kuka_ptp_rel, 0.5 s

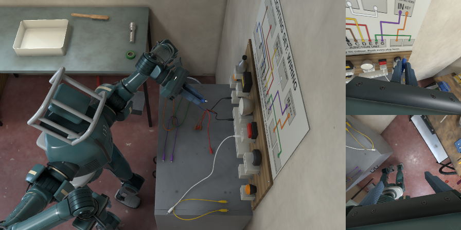R joints 160 49 -118 100 -42 110 -131, 323 -252 1339, 0 0 -100, 0 -100 0, 110. L joints 139 47 -74 101 78 -100 54, 441 230 1498, 89 7 -44, 7 -100 -1, 11. Torso joints 452. Base. Camera 671 -365 2421, -26 46 -85, 88 47 -1

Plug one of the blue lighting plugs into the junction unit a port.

R: PTP_REL {A1 0.01, A2 0.06, A3 -0.01, A4 0.01, A5 -0.02, A6 0.02, A7 -0.02}
L: PTP_REL {A1 0.76, A2 -2.20, A3 0.20, A4 -2.65, A5 -0.07, A6 -0.66, A7 -0.55}
L: GRIP(0.0)
